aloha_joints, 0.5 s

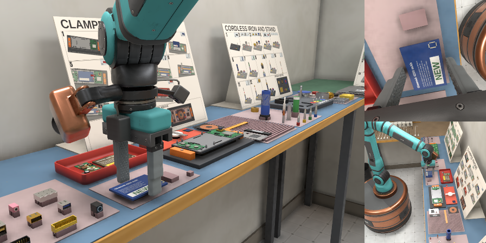R joints 37 -3 118 0 65 -115, 490 -319 23, 0 -1 -100, -98 21 0, 64. Camera 179 99 248, 47 -85 -24, -88 -48 -1
[0.638, -0.053, 2.054, -0.004, 1.132, -2.000, 0.58]

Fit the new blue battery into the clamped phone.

[0.639, -0.056, 2.046, -0.004, 1.144, -2.002, 0.45]
